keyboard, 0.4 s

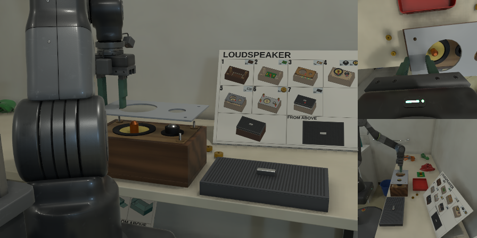R -168 216 971, 0 100 0, 94 0 -33, 42. Base. Camera 381, 0 26 97, 100 1 0

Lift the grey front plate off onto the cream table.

> d91 r1 w7 x10
